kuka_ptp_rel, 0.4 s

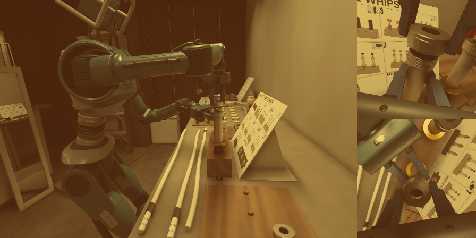R joints 92 13 -83 80 -90 98 -42, 492 -16 247, 0 0 -100, 94 33 0, 45. L joints 20 24 -40 113 -146 33 -1, 494 -19 177, 64 -74 -22, -76 -65 0, 31. Torso joints 415. Base. Camera 229 -871 388, 10 97 -23, 99 -12 -7

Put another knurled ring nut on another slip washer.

R: PTP_REL {A1 -1.10, A2 0.39, A3 -0.60, A4 0.55, A5 -0.87, A6 -1.25, A7 3.02}
R: GRIP(34.9)
L: PTP_REL {A1 0.04, A2 0.01, A3 -0.02, A4 -0.07, A5 0.06, A6 -0.03, A7 -0.02}
L: GRIP(0.0)
